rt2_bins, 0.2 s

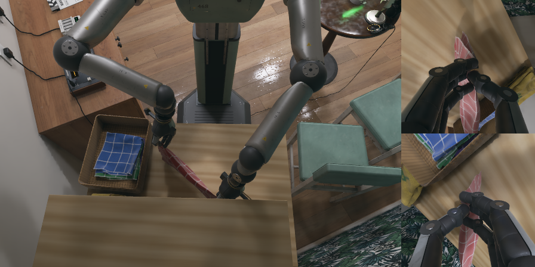R 483 -226 958, 25 -18 -95, -76 57 -31, 0, tips 0 -7 145, 23 -4 144, 0 9 149, -23 -4 144. L 705 22 957, 21 -22 -95, 63 -72 30, 0, tips 0 10 145, 23 5 144, 0 -7 149, -23 4 144. Base. Camera 871 -33 2008, -38 -3 -93, -2 100 -3

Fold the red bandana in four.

0 128 128 128 128 128 128 255 128 128 128 128 128 128 128 128 128 128 128 128 128 128 128 128 128 128 255 128 128 128 128 128 128 128 128 128 128 128 128 128 128 128
